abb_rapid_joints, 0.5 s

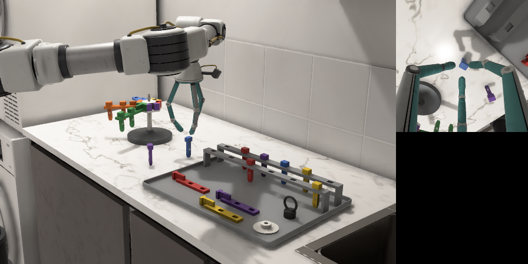R joints 102 44 -98 84 -83 89 25, 585 -198 90, 0 1 -100, -97 -25 0, 32, tips 0 -22 200, 20 12 200, -19 11 200. Torso joints 352. Base. Camera -357 -1445 588, 59 75 -31, 79 -62 0
MoveAbsJ [101.8,43.9,-98.5,83.8,-83.1,88.8,24.9], vmax, fine, tool0;
g_MoveTo 31.8;
Set_thumb [0.0,-22.3,199.8];
Set_index [19.8,11.5,199.8];
Set_middle [-18.9,10.8,199.7];
Set_torso [352.1];
Set_base [0.0,0.0,0.0];

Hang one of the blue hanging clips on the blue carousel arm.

MoveAbsJ [101.0,44.1,-98.8,83.7,-83.5,88.1,25.1], vmax, fine, tool0;
Set_thumb [0.0,-22.4,199.8];
Set_index [19.8,11.6,199.7];
Set_middle [-19.0,10.8,199.7];
Set_base [0.0,0.1,0.0];
